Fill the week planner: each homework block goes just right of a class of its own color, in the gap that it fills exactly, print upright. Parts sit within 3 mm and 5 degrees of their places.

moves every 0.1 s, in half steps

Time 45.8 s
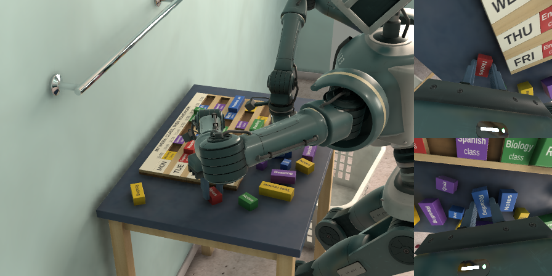C532 R544742626500600500502500600029e567646684 L497743577500600500587500549029e503667505

hold
R500496500 L500494500
R500474500 L500472500
R498450502500498500500 L500450500
R495444507500494500500 L503444504500492500500
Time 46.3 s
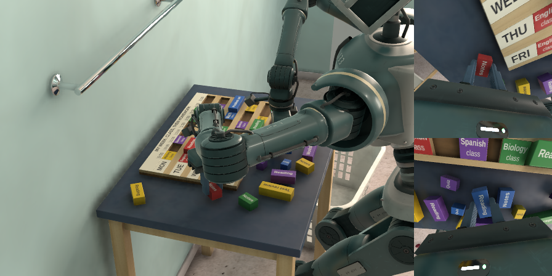C532 R544737626500600500502500600029e569643685 L497737577500600500587500549029e504666504

R490454518500490500500 L505454509500480500500e500480500
R475472540500478500500 L509472521500456500500
R457486565500466500500 L517486534500436500500
R444496587500458500500 L523496545500426500500
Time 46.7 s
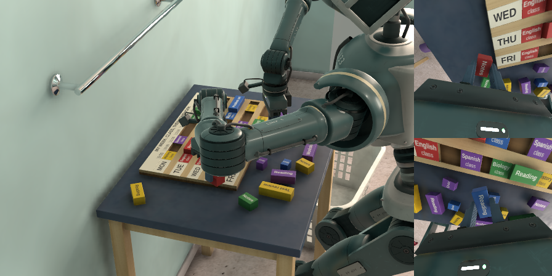C532 R539730635500600500486500599029e574642692 L499730581500600500569500573029e502663507

R437500598500456500500 L525500549500422500500
R436502600500456500500e525524535 L526500553500420500500e474488556
R434502603500456502500e520524527 L526500553500418498500e474486560
R434500603500456502500e513526522 L526498553500420500500e478490560
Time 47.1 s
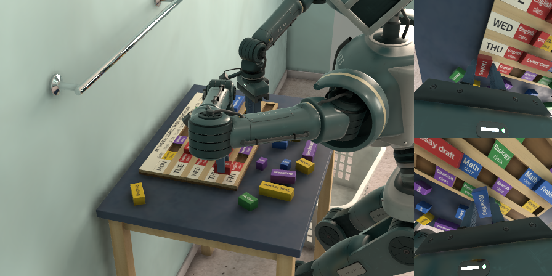C532 R525730656500600500456500590029e580647700 L504730592500600500517500598029e497661519

R434500603500456502500e506528515 L528500553500420500500e480494559
R432500603500454502500e497530507 L526500553500418500500e483494561
R432500603500454502500 L526500553500418500500e485496561
R434500601500456500500 L526500553500420500500e489496562
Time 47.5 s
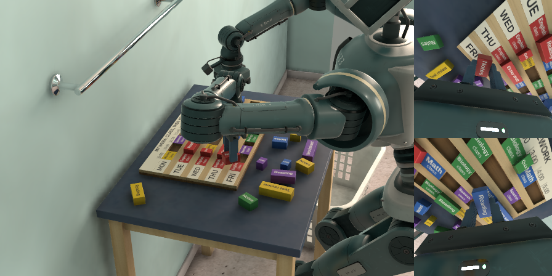C532 R512730679500600499429501571029e580654702 L510730603500600500459500591029e493659532

R435502598500456500500 L526502551502420500500e492496560
R439508592500456502500 L525506547502420500500
R443512581502458502500 L522512541500426500500
R455520563502466502500 L517520534500440500500
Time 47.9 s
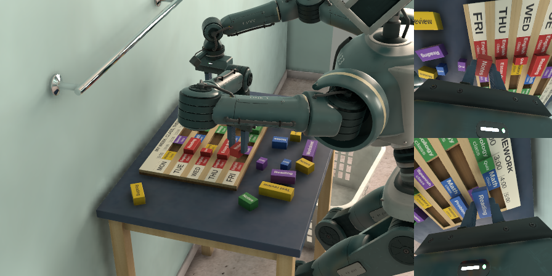C532 R499731698501600499411501546029e573663697 L515731613500600500417500555029e491660544

R466524545502474502500 L512526525500454500500
R481522525502484502500 L508522513500472500500
R492516511500492502500 L503516506500486500500
R496508503 L500508502
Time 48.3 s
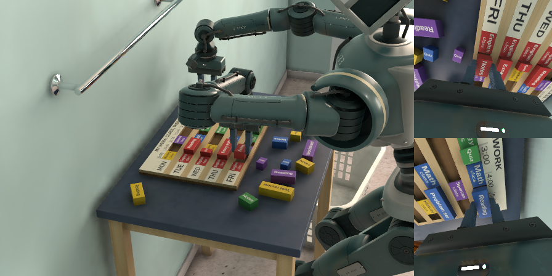C532 R495736705500600500406500534029e568669691 L517736617500600500406500534029e491662549

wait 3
R500500500
hold
hold
R502502500502498500500 L500502500500498500500
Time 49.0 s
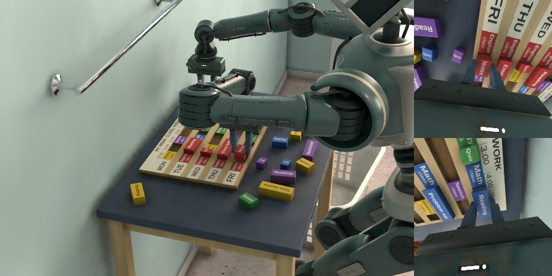C532 R495736705500600500406500534029e567669691 L517736617500600500406500534029e491662550

R502504500 L500504498500496500500
R502508500 L500510498
R500514500 L500514500
R500516500 L500516500
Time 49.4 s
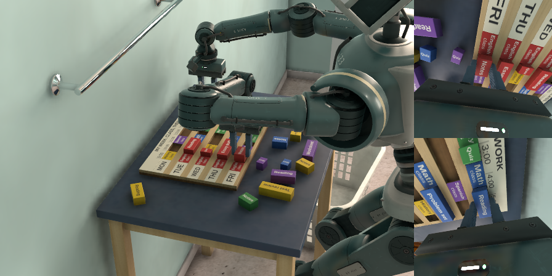C532 R495737705500600501406500533029e568670691 L517738617500600500405500532029e491663550

R500514500 L500514500e501500506
R500508500 L502508500
hold
hold
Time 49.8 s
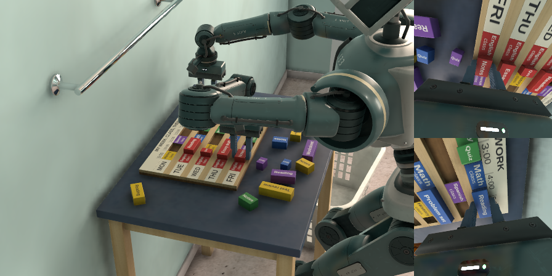C532 R495739705500600501406500533029e567671691 L517740617500600500405500532029e491663550

R500504500500500500513 L500500500500500500513
hold
hold
hold
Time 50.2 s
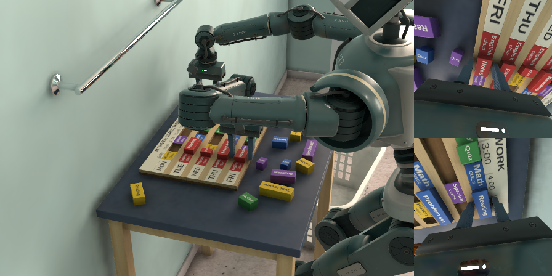C532 R495740705500600501406500533042e567671691 L517740617499600500405500532042e491664550

R500496500 L500498500
R500482500 L498484500
R502466500 L500466500500498500500
R508458497 L504456499500492500500
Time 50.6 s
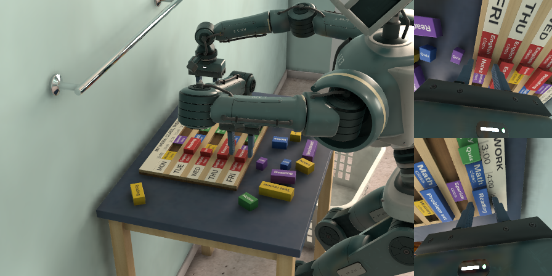C532 R495736705500600501406500533042e568669691 L517736617500600500405500532042e491662550

R517458491 L510458497500484500500
R539472478 L519472493500466500500
R564486465498502500500 L533486491500450500500
R586494453e574456562 L545494489500440500500e502490512
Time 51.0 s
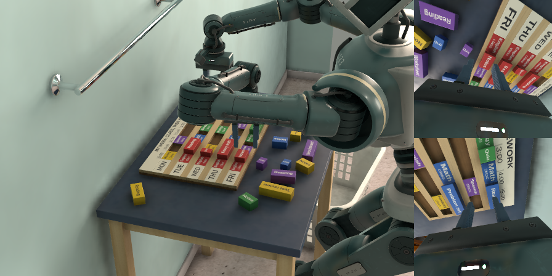C532 R503730701500600501406499533042e577661701 L521730616499600500400499508042e492659549

R599498445 L553498486500438500500e502488516
R607500440500502498500 L554500484500436498500
R609500442 L554502484500434498500
R605500442 L554500484500434498500
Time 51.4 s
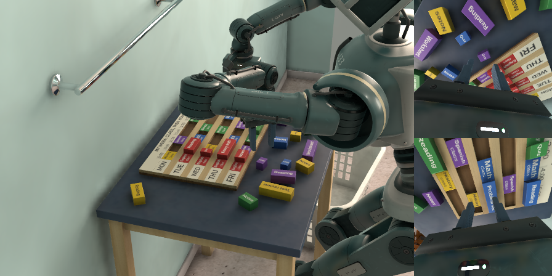C532 R524730689500600501406499535042e593654711 L533730613500600500407500463042e492658552

R605500442498502498500 L556500484498434500500
R597504445e551486519 L551504487498436500500
R588510453e542490514 L545510487500440500500
R569516462 L537518489500448498500
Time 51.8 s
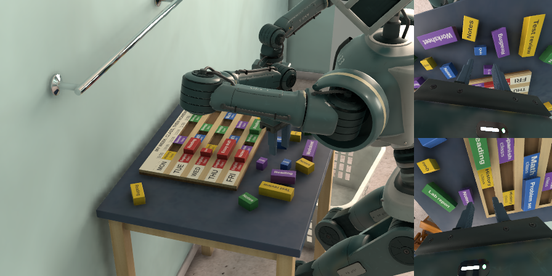C532 R545731677500600500406500535042e604651715 L543731610499600500434499425042e492658558

R551520472 L527522492500460498500
R530520484 L516520496500476500500
R515516492500502500500 L508516499500488500500
hold
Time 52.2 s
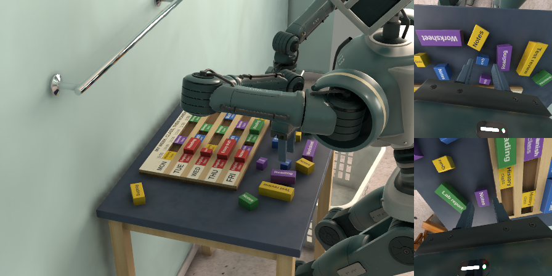C532 R552735673500600500407500536042e607652717 L548735609500600500450500413042e492661561

L500502500
R500500500
hold
hold
R500510500 L498510500
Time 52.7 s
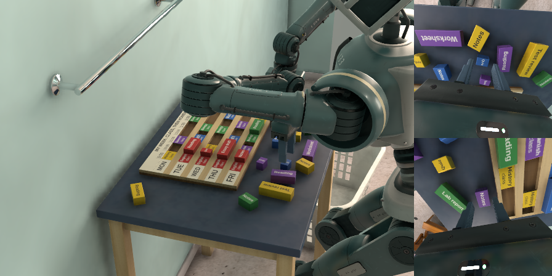C532 R553735673500600500407500536042e607652717 L548735608500600500451500413042e492661561

R500522502 L498520502
R500528502 L498528502e501514508
R500528500 L500530500e501514508
R500524500 L500524500e501510506
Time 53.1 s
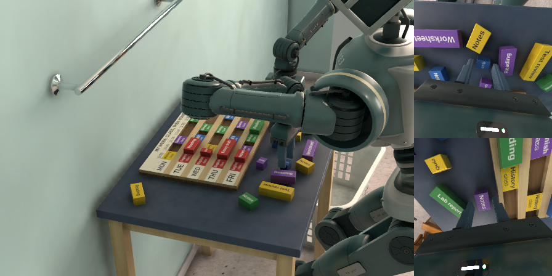C532 R553739673500600500407500536042e606655717 L547740609500600500451500413042e492664563

R498516500 L500514500
L500506500
hold
hold
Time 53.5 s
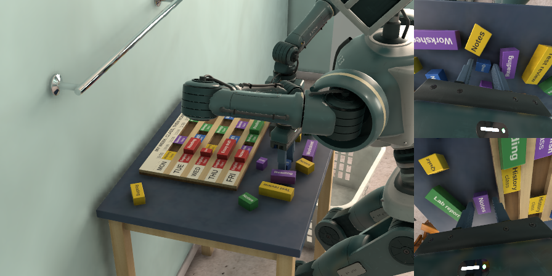C532 R552742674500600500407500536042e605656717 L547743609500600500451500413042e493665563

hold
R502500500498500500475 L500500500500500500475
hold
hold
hold
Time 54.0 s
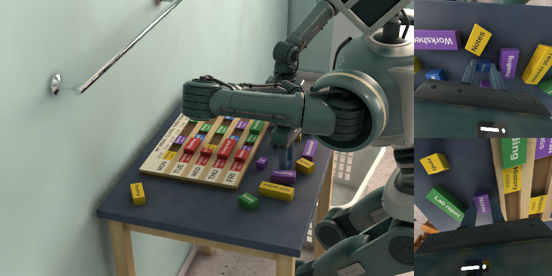C532 R553742673500600500407500536029e605656717 L547743609500600500451500413029e493665563

hold
hold
R500486500 L500486500
R498460500 L500460500
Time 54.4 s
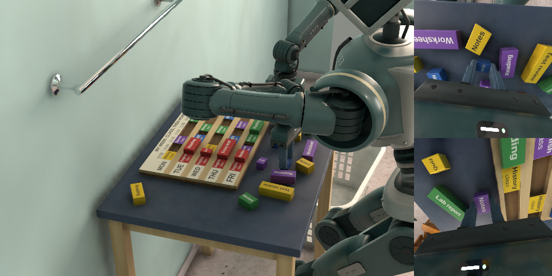C532 R553740673500600499407500536029e606656717 L547740609500600500451500413029e492665563

R494446503 L496444503500504500500
R491448507e507470495 L491446507500510500500
R473462520 L471462522500524500500
R447480536502498498500 L445480542500544500500
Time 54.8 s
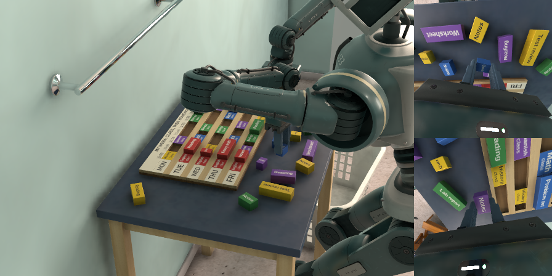C532 R548730676500600500407500536029e607650716 L543730612500600500439500421029e493658560

R422494550 L422492560500558500500
R408500560500498500500 L405498572502564500500
R399500567 L396500580502566502500e502504514
R399502569 L397502582500566502500e504506530
